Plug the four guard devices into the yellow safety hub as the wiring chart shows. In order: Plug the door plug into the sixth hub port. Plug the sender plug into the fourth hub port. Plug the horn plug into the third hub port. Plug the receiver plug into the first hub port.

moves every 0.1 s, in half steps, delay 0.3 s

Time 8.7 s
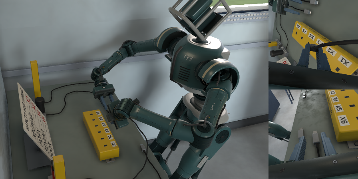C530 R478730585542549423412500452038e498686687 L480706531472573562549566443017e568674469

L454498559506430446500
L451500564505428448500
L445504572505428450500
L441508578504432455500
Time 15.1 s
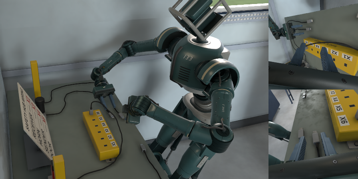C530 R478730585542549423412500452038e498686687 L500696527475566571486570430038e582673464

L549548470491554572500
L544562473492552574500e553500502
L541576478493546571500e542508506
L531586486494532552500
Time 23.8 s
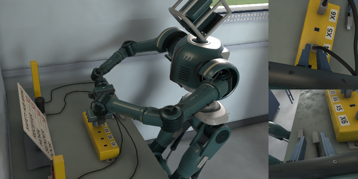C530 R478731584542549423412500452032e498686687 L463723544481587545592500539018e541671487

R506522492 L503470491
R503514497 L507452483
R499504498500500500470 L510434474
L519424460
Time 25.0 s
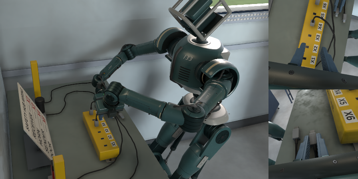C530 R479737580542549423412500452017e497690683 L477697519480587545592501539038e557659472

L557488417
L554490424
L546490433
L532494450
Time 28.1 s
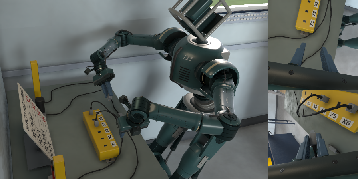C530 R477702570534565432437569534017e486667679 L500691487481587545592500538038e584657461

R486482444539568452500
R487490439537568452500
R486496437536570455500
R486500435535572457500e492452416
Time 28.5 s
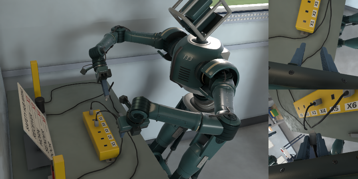C530 R474695560529573438490566574017e481657668 L499691487481587545592501539038e584657461

R485502433535574457500e497456411
R485510431533574460500 L499500498
R486534437532576462500
R487558447529572466500
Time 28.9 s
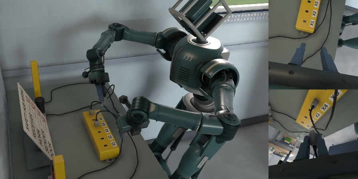C530 R471695546524581446549538578017e478648651 L499691487481587545592501538038e584657461

R492578469520554477500
R496584489511528488500
R499570498505512494500
R500548500
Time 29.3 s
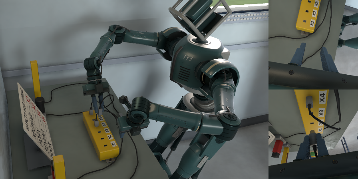C530 R469704533520586454589504546017e479644632 L499691487481587545592501538038e584657461

R501524502
hold
hold
hold
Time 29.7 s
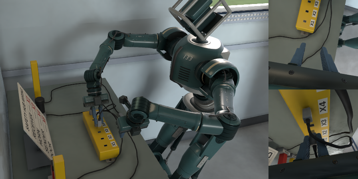C530 R469717533519587455592499538017e479650628 L499691487481587545592501538038e584657461

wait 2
R499504498
R501510496501502497500
R501516496
R501518497
R501516497
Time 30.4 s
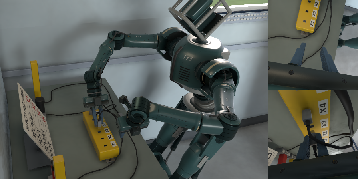C530 R468718533519587455592500538017e479651628 L499691487481587545592501538038e584657461

R500516500
R500514500
R500510500
R500506500
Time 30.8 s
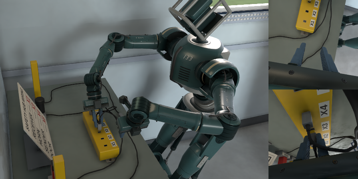C530 R469721532520587455593498537017e479653627 L499691487481587545592501538038e584657461

hold
hold
R500514500
R500524500
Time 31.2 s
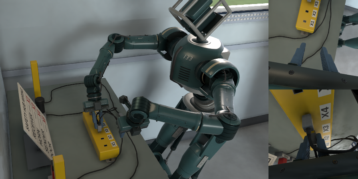C530 R469723532520587455593498537017e479654626 L499691487481587545592501538038e584657461

R500528500
R500528500
R500524500
R501520502
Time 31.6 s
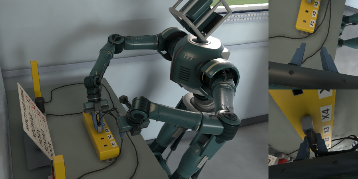C530 R469724532520587455593499537017e479655626 L500691487481587545592501538038e584657461

R501514502
R500506500
R500502500
R500498500
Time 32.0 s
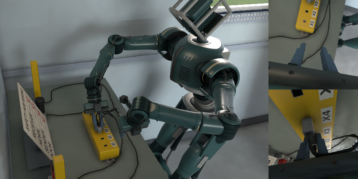C530 R469725532519587454593499537017e479656626 L500691487481587545592501538038e584657461

hold
hold
R500500500
R500502500500500500521
hold
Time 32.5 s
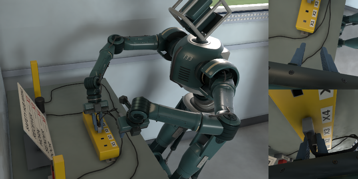C530 R469725532519587455593498537017e479655626 L499691487481587545592500539038e584657461

R501498502
R498482507
R496464514
R492440521
R487420531499496503500
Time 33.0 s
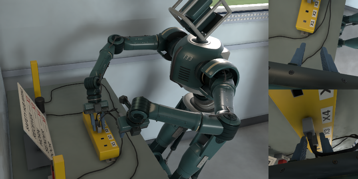C530 R469725532519587455593498537037e479655626 L499691487481587545592501538038e584657461

R492410540489472512500
R500414546478444524500
R513434553470428532500
R524458555466422538500
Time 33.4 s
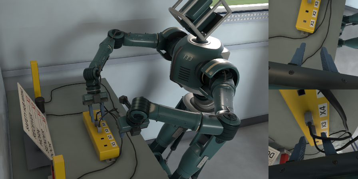C530 R467713537519587455592500538038e478648632 L499691487481587545592501538038e584657461

R532478553463420543500
R533486550462422546500
R537494549462424546500
R536500547461424548500
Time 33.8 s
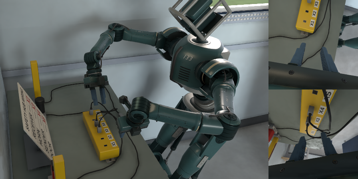C530 R469699548524582448561529573038e478647649 L499691487481587545592501538038e584657461

R538504547459426551500
R537504545459430551500
R537506545456430554500
R535510543456432554500
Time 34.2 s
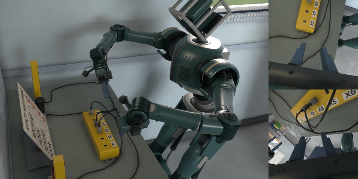C530 R477697558529574440499563578038e480655665 L499691487481587545592501538038e584657461

R535514543454436554500
R537518545453436557500
R537526545452438559500e538528553
R537536543450440562500
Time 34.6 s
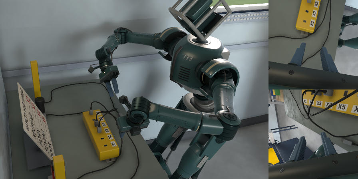C530 R485698568534566433441570539038e485664678 L499691487481587545592501538038e584657461

R533550538450444562500
R527566533452448559500
R518588524463462543500
R511602513479478526500
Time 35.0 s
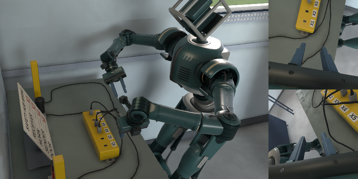C530 R492703578539556427410540483038e494670690 L499691487481587545592500538038e584657461

R501594502491490511500
R491574497
R479546492
R474522490
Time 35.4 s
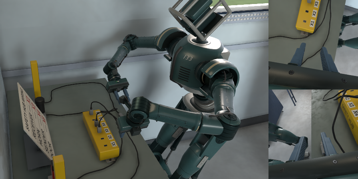C530 R497721583543549424412502452038e500680694 L499691487481587545592501539038e584657461

R481508493
hold
hold
hold
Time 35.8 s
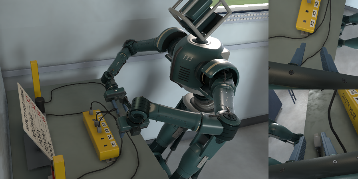C530 R493732581543548424413501451038e499686690 L499691487481587545592501539038e584657461

R499504498500500500492
R499510498
R501518497
R503522497
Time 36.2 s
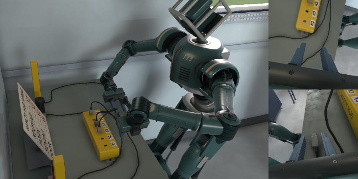C530 R492732581543548424413500451038e499686689 L499691487481587545592501538038e584657461

R503520497
R501514497
R499508498
hold
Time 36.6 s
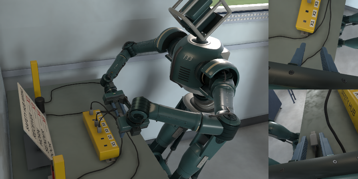C530 R493736580543548424413500451030e499688688 L499691487481587545592501538038e584657461

hold
R500498500500500500470
hold
R500500500
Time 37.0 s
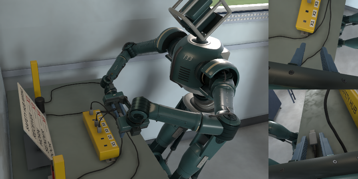C530 R492738580543548424413500451030e499689688 L499691487481587545592501538038e584657461

hold
hold
hold
R499484496
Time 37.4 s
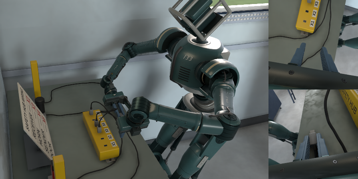C530 R492738580543548424413500451018e499689688 L499691487481587545592501538038e584657461

R499462492502502499500
R498434486508508491500e485464505
R496414482517516480500
R495404477530530463500
R495404470541542449500
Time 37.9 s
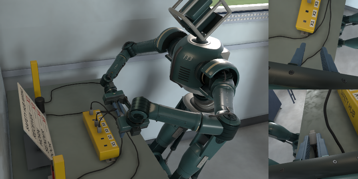C530 R492734579543549424413501451017e499687688 L499691487481587545592501538038e584657461

R492412463545550444500
R492420454546556441500
R489432447546558441500
R487444439545558444500e459438436
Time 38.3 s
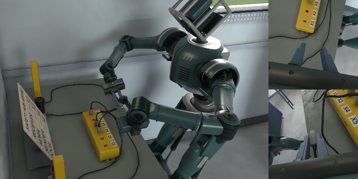C530 R491715574540554426409531473017e493676686 L499691487481587545592501538038e584657461

R485456433545562444500
R486468429544564446500
R485480427542566447500
R485488425542568449500
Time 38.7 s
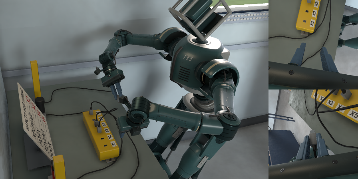C530 R489700563536563431430567526017e484664675 L499691487481587545592501538038e584657461

R485494425541570451500
R484498423539572452500
R483500421538574454500
R483500419537574457500
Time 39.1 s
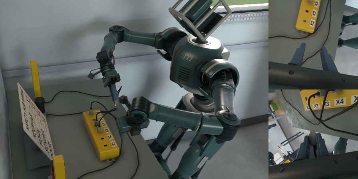C530 R486695548531572438482568571017e478653657 L499691487481587545592501538038e584657461

R483498413535576457500
R482502409533578460500
R480528412532578462500
R482554418531576465500
